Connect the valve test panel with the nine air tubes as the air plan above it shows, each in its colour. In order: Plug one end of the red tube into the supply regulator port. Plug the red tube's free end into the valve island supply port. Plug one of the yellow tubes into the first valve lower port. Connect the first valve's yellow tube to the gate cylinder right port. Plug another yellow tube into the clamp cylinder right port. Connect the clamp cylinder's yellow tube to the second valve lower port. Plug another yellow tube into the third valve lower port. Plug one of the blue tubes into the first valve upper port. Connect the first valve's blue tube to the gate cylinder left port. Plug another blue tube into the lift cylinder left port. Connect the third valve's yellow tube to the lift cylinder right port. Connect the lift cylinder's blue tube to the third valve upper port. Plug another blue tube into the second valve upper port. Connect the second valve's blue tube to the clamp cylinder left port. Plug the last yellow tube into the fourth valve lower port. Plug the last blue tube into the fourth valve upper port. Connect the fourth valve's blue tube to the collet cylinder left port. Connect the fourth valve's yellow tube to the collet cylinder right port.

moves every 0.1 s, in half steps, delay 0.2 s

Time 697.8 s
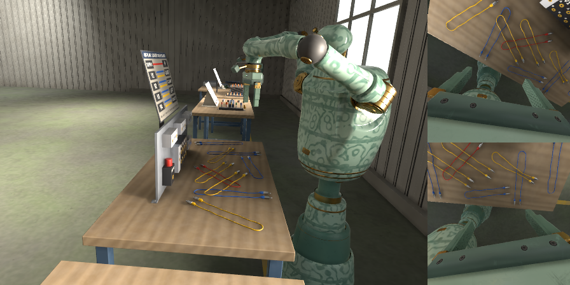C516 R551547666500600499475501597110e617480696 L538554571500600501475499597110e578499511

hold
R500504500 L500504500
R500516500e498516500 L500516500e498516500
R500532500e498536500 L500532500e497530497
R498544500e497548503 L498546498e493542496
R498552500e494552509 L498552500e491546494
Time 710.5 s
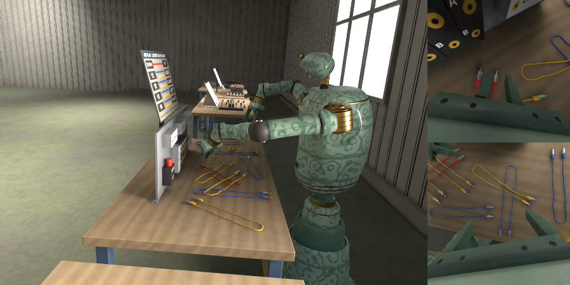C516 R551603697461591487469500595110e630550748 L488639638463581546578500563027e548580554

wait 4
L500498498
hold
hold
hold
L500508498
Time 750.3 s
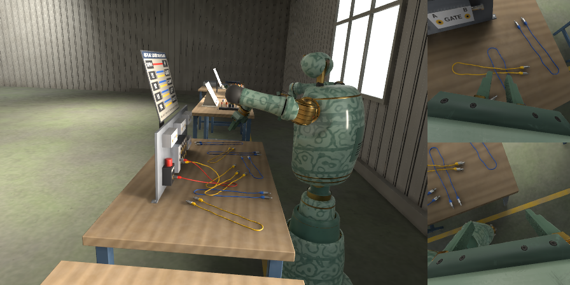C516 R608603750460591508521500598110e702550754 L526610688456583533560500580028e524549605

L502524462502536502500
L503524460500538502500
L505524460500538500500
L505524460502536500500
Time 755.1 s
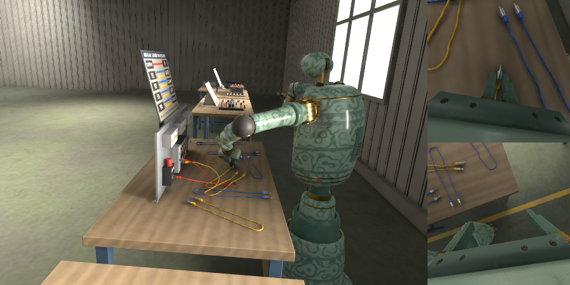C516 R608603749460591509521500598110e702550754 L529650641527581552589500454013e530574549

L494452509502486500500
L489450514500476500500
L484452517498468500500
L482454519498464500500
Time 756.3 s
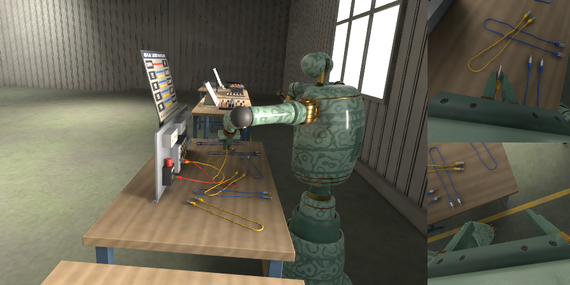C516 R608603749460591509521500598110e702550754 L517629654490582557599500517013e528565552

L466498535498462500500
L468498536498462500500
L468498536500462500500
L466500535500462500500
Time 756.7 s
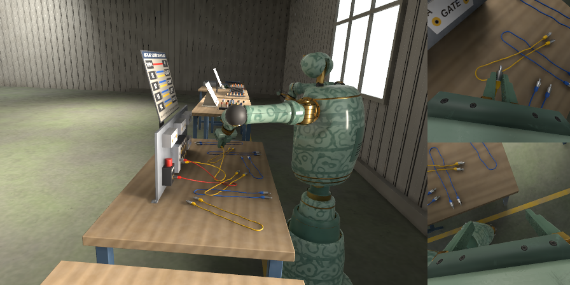C516 R608603749460591509521500598110e702550754 L509629663475582551590500544013e523566563

L466500535498462500500
L468498534498464500500
L468496534500464500500e496492567
L468496534500462500500
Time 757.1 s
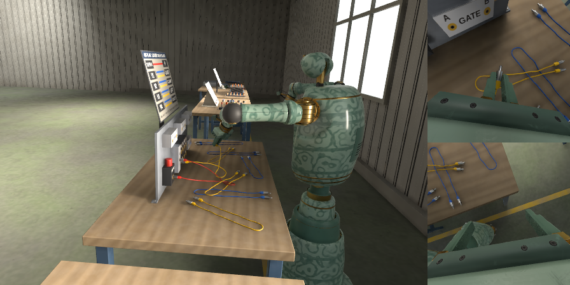C516 R608603749460591509521500598110e702550754 L502629671462583541573500568013e521566576

L468498534500462500500
L470500534500464500500
L470500534498464498500
L470498534498462498500
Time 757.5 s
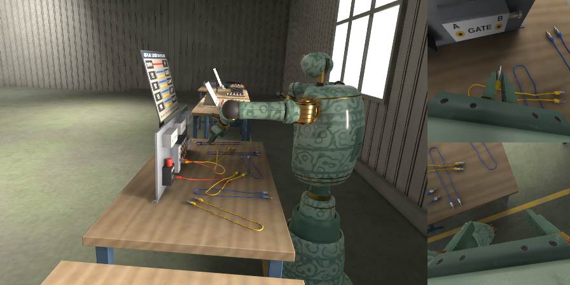C516 R608603749460591509521500598110e702550754 L494628678452583528551500586013e520565591

L470496534500462500500
L470498532500464500500
L469500530500468500500
L468504526500474500500
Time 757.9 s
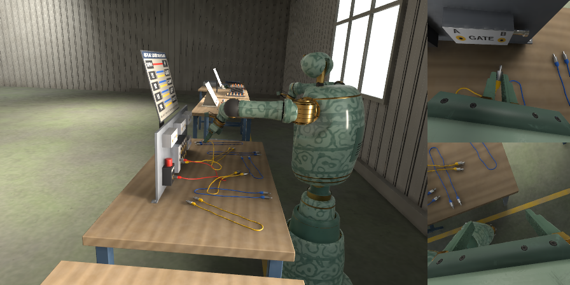C516 R608603749460591509521500598110e702550754 L488628685448584515528500596013e523565607

L472506516502484502500
L480508508502492502500
L487504501
L494500501500500500500
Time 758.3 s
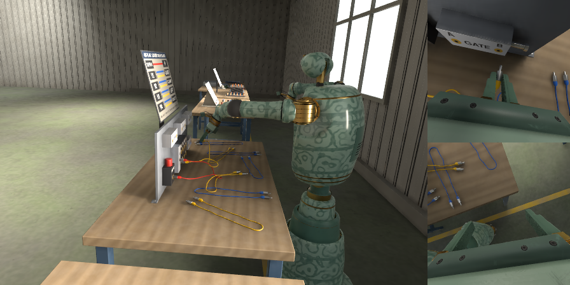C516 R608603750460591509521500598110e702550754 L481630691446584504508500600013e528568619

hold
hold
hold
L492500492
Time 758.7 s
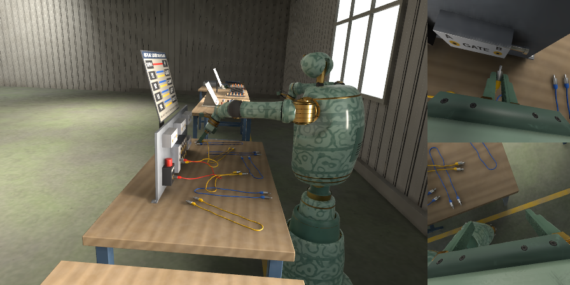C516 R608603749460591509521500598110e702550754 L480630691446584504507500600013e528569621

L483498486500498500500
L479498485500498498500
L478500489500498498500
L477500495
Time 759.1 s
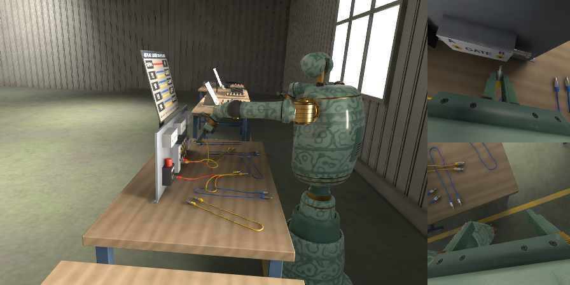C516 R608603749460591509521500598110e702550754 L477630689446584503506500600013e528569620

L478498499
L481498502
L479498502
L478500499
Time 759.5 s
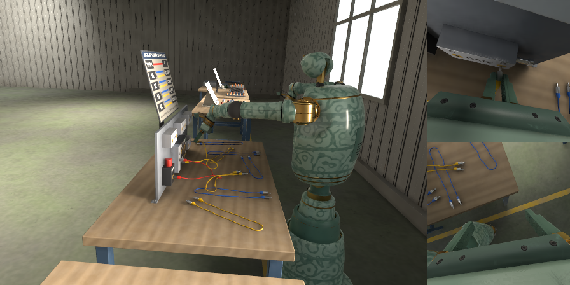C516 R608603749460591509521500598110e702550754 L473630689447585503506500600013e528570621

L478500499501500504500
L478500499
hold
L494500499500500502500
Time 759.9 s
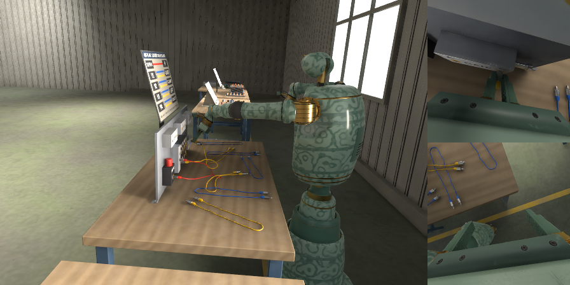C516 R609603749460591509521500598110e702550754 L470630689447585503506500600013e530571622

L500500498
hold
L500500498
hold
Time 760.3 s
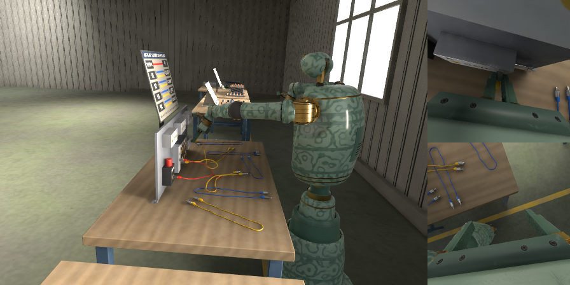C516 R608603750460591509521500598110e702550754 L470630689447585503506500600013e529570622

hold
L500500498500498500512
hold
hold
hold
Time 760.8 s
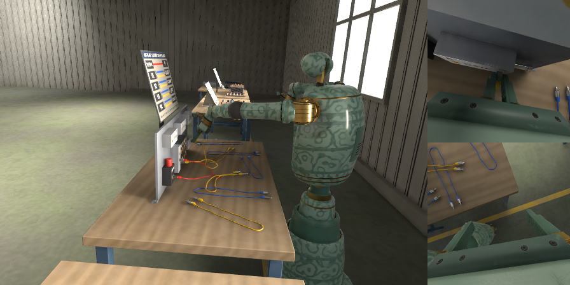C516 R608603750460591509521500598110e702550754 L470630689447584503506500600014e529570622

L502496500
L508492500
L515484497e492480490
L526472495500502500500
L536462496
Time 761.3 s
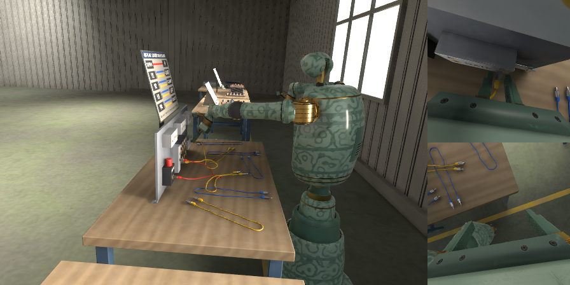C516 R608603749460591509521500598110e702550754 L471630689447585503505500600025e529570622

L543462499500508500500
L545468500500518500500
L546476498500526500500
L544482493500532500500
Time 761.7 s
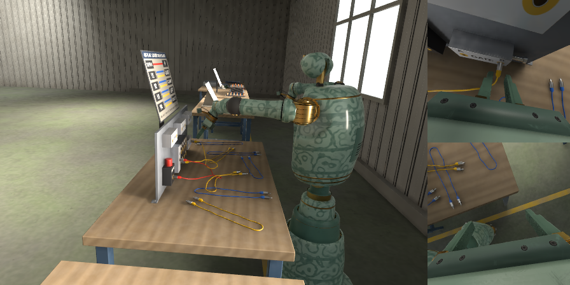C516 R608603749460591509521500598110e702550754 L478622688446584505509500600025e526564617

L540490486500536500500
L535496479500538500500
L531502470500538500500
L527506463500538500503
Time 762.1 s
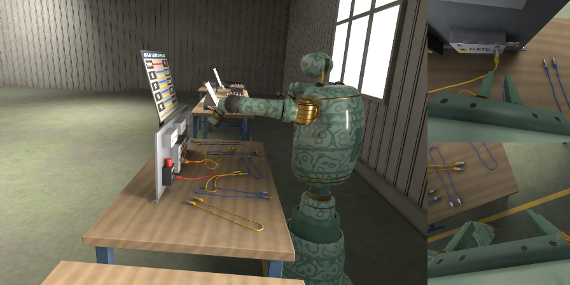C516 R608603749460591508521500598110e702550754 L487619687448584517531500595025e523561606

L525506460500538500500
L525506460500538500500
L527508461500538500500
L527508461500538500500
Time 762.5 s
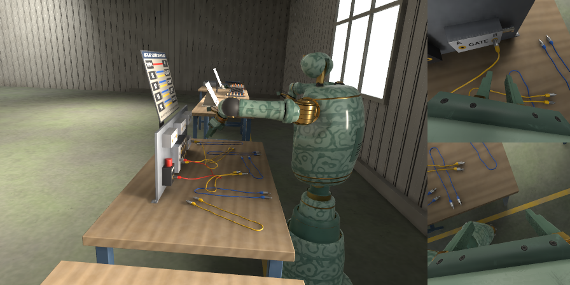C516 R608603749460591508521500598110e702550754 L493619679455583531557500582028e520562591

L525506460500536498500
L525506458500536498500
L527508459502538500500e512502435
L527506461502538500500
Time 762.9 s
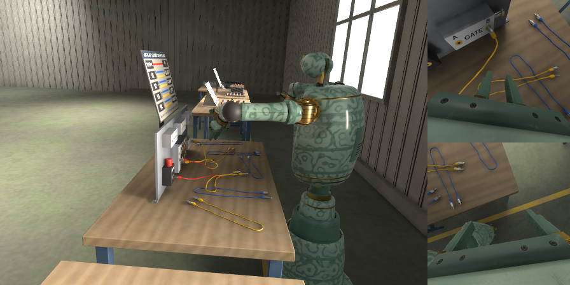C516 R608603749460591508521500598110e702550754 L499621671465583543578500563028e521565576

L527506461500536500500
L527506459500536500500
L527506459502538500500
L527508459502538498500
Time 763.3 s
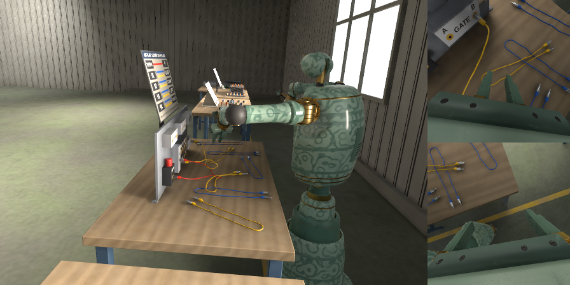C516 R608603749460591508521500598110e702550754 L505623662478583552593500538028e524565562

L528508457500538500500
L528506457500538500500
L528506457500538500500
L528506457500538500500
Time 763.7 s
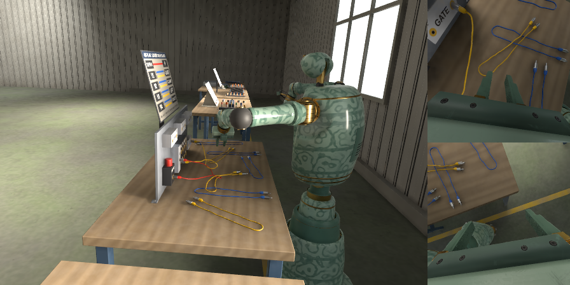C516 R608603749460591508521500598110e702550754 L511624653494582557599500510028e528567551

L528506457500538500500
L526508455500536498500
L526508455500536498500
L528508455500538500500
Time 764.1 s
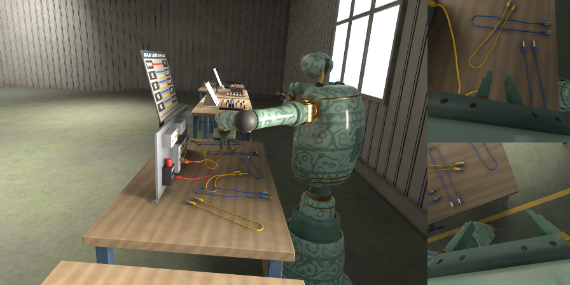C516 R608603749460591509521500598110e702550754 L517626643510582556598501481028e532568544

L528508455500538500500
L526506457500538498500
L526508457500538498500
L526512457500538500500
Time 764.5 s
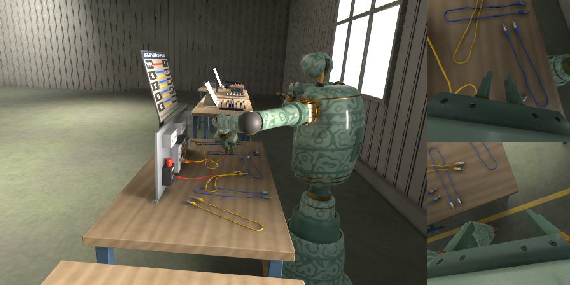C516 R608603749460591509521500598110e702550754 L523628633526582552589500455028e536568539

L523520460500538500500
L521528468500536498500
L518534475500536498500
L515536479500532500500
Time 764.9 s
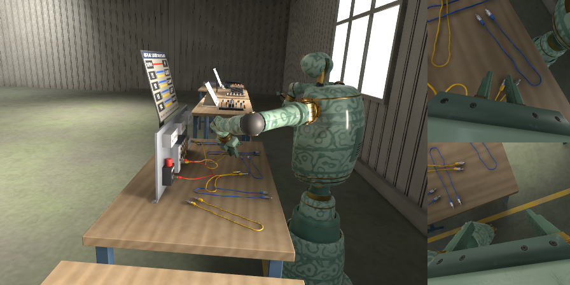C516 R608603749460591509521500598110e702550754 L529630624540581543573501431028e537569537

L510528484500524500500
L506516491500516500500e491500512
L503508495
hold
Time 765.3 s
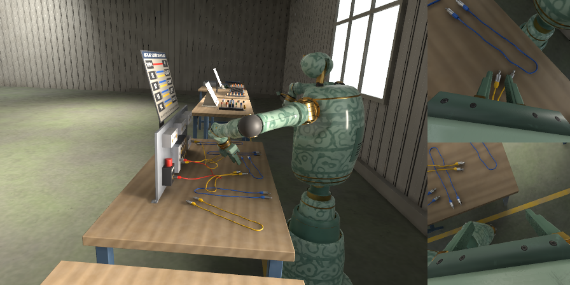C516 R608603749460591509521500598110e702550754 L532638619550580533554501416028e536571539

hold
hold
L500508502498500500497
L500520502498500500494
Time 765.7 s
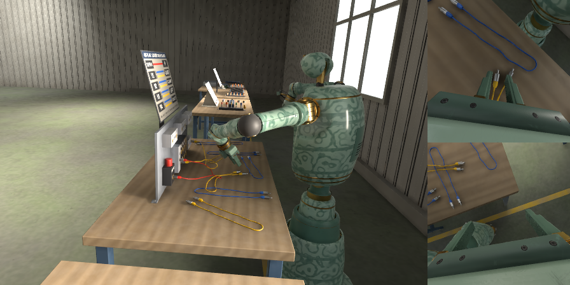C516 R608603749460591509521500598110e702550754 L532639619551581531552501414028e535571540

L502530500
L502536500500500502500
L502534500
L500530500
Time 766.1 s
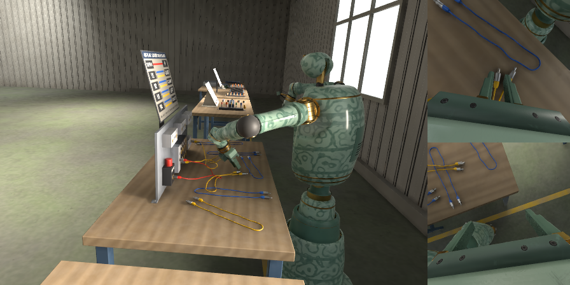C516 R608603749460591509521500598110e702550754 L532644619551581530552500414022e534572542

L500522500
L500514500
hold
L500506498
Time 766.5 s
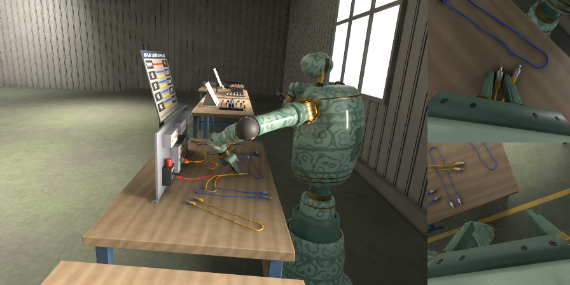C516 R608603749460591509521500598110e702550754 L532650619550581530551500414021e534575543

hold
hold
L500506498498500500478
hold
hold
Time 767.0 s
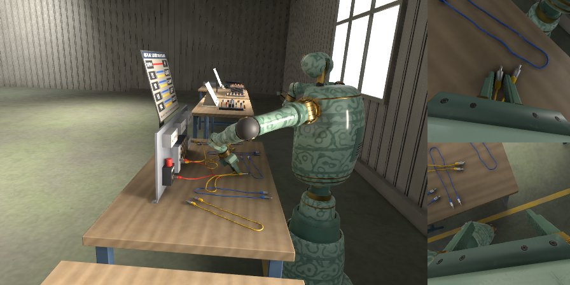C516 R608603749460591509521500598110e702550754 L532650619550581530551500414022e534575543

hold
L502500498
L502492498
L498478498500498500500
L495462497500494500500
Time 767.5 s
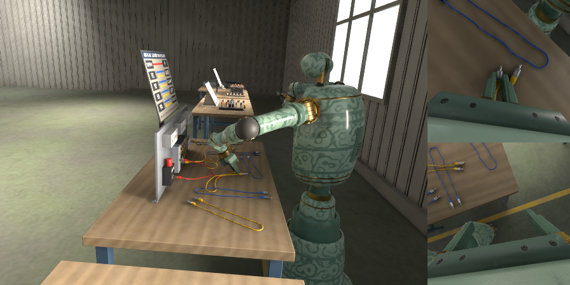C516 R608603749460591509521500598110e702550754 L532650619550581530552499414013e533575543

L489458494500486500500
L484464490500476500500
L478468487500470500500
L472470486500466500500
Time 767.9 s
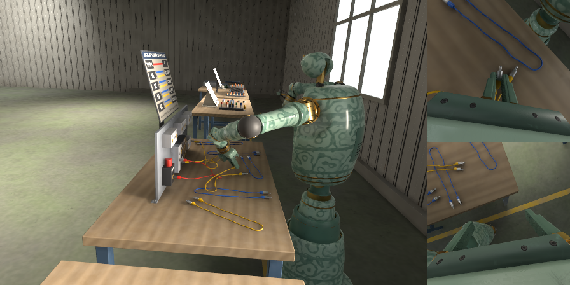C516 R608603749460591509521500598110e702550754 L531642618548581534558500419013e535572540

L472472486500464500500
L473474484500462500500
L471474483500462500500
L469474483502464500500
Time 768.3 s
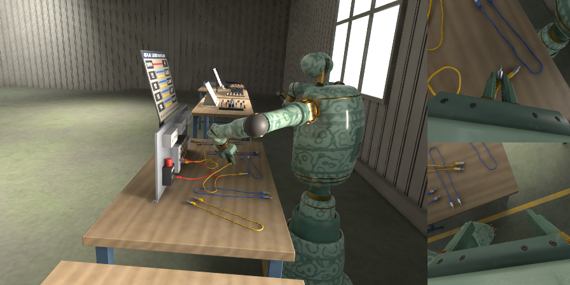C516 R608603749460591509521500598110e702550754 L525636615537581545578500437013e541569533

L471474483500464500500
L471474481500464500500
L471472481500462500500
L471472481500462500500
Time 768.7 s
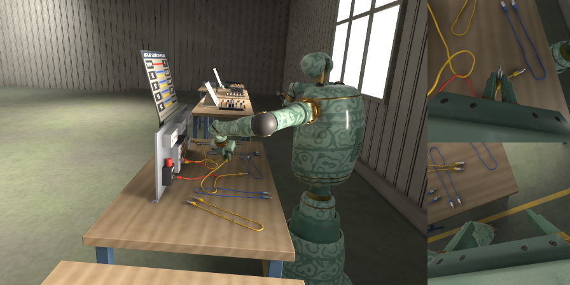C516 R608603749460591509521500598110e702550754 L518630611523581554592500461013e547566527

L471474481500464502500
L469474481500464502500
L469474481500464500500
L469472481500464500500
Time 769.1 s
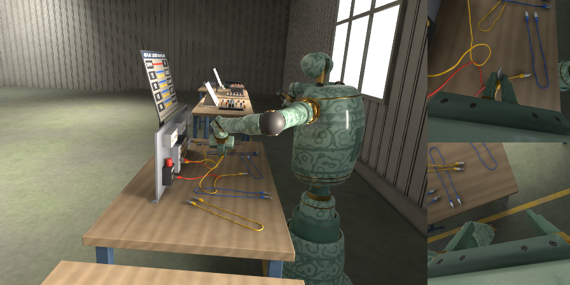C516 R608603749460591509521500598110e702550754 L511624607506581558599500489013e553564522

L471472481500464500500
L472474480500462500500e519500486
L470474479500462500500
L470474479500464502500
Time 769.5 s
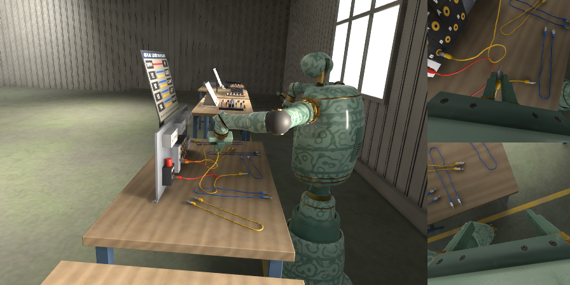C516 R608603749460591509521500598110e702550754 L505618603490581557598500517013e558562519

L472474480500464502500
L472474478500464500500
L472474478500464500500
L470472477500462500500
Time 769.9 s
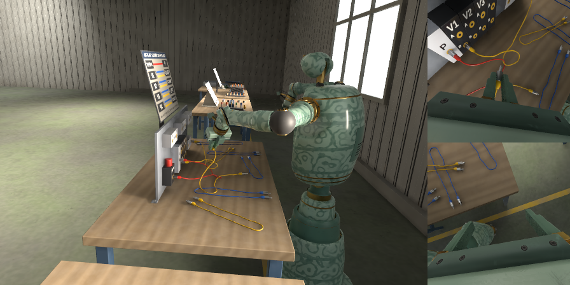C516 R608603749460591509521500598110e702550754 L498612598474581552589501545013e561562517

L470472477500462500500
L470474477500464502500
L473474476500464502500
L473472476500462500500
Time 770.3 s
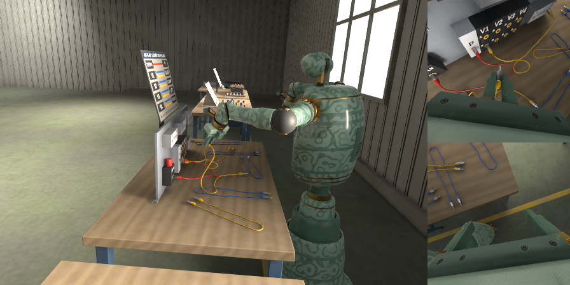C516 R608603749460591509521500598110e702550754 L491607593460581543573500568013e562561516

L473472476500462500500
L473474476500462500500
L473474476500464500500
L473474476500464502500
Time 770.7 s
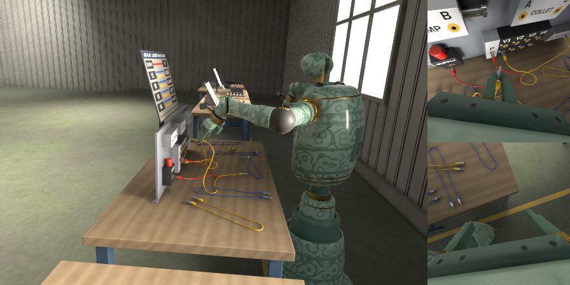C516 R608603749460591509521500598110e702550754 L485601587450581530551500586013e561560517

L475474476500462502500
L475474476500462500500
L472478478500468500500
L471486483500474500500
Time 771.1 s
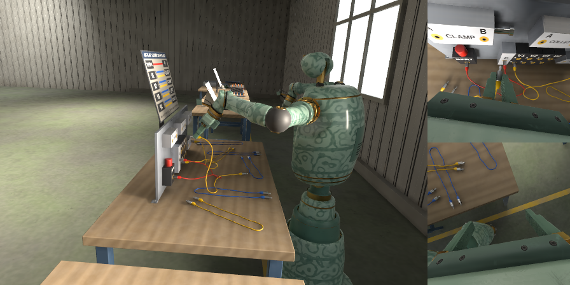C516 R608603749460591509521500598110e702550754 L479595582443581514525500597013e558560519

L473496490500482500500
L480502496
L488504497498498502500
hold
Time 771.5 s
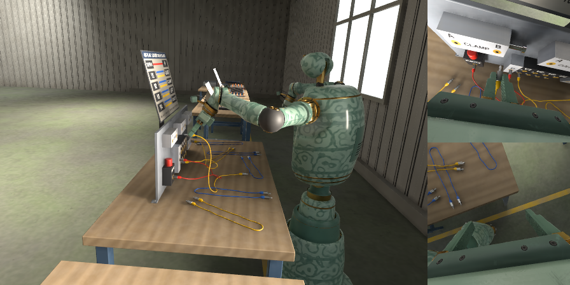C516 R608603749460591509521500598110e702550754 L473593579442581505508500600013e552561522

hold
hold
L491500494502498498500
L482500488
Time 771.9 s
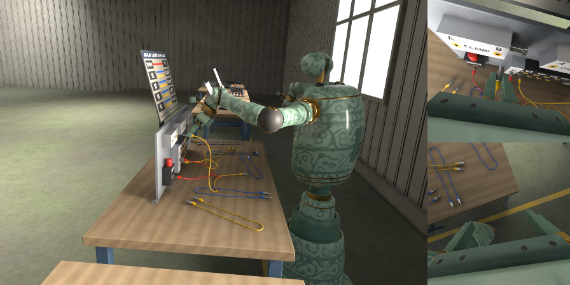C516 R608603749460591509521500598110e702550754 L472593579441581504507501600013e552562523

L478500489
L477500491
L479500495
L480500500
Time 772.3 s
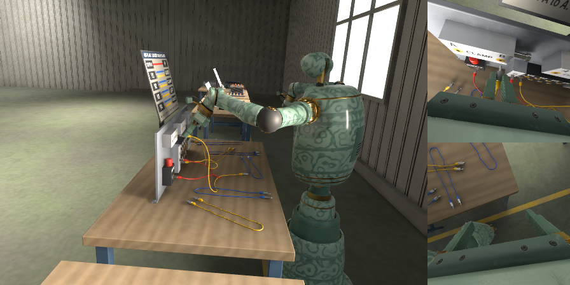C516 R608603749460591509521500598110e702550754 L468594577442581504507500600013e551562524

L481498502
L481498502
L479498502
L479498502
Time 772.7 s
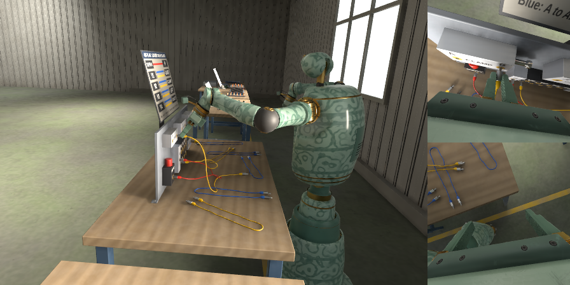C516 R608603749460591509521500598110e702550754 L464594576443582504506500600013e548562526

L479500502
hold
L496500501
L502500500
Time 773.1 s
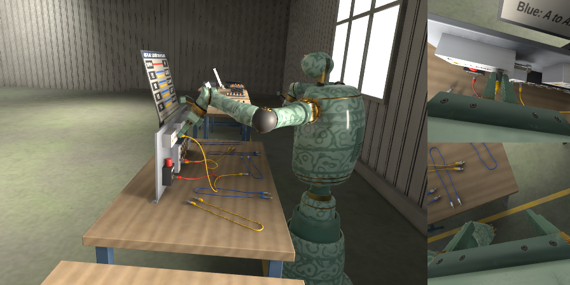C516 R609603749460591509521500598110e702550754 L462594576443582504507500600013e546563527

L504500501
hold
hold
L502500500500500498512
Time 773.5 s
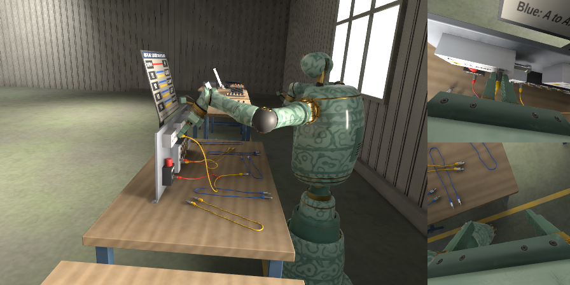C516 R608603749460591509521500598110e702550754 L462594576442581504506500600013e547563527

hold
L502498500
hold
L504496499
L511488498
